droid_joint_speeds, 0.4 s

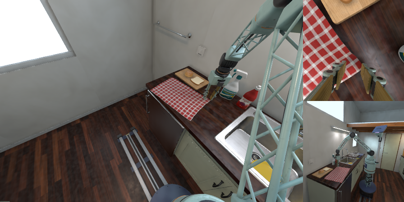R joints 1 48 97 0 35 -16, 845 -17 209, -1 0 -100, 26 -97 0, 46. Torso joints 220. Base. Head 19 48. Camera 54 236 907, 63 21 -75, 32 -95 0

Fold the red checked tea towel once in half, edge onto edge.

[0.00, 0.04, 0.00, 0.00, -0.04, 0.00, 0.74, 0.000, 0.000, 0.000, 0.000, 0.00, 0.00]
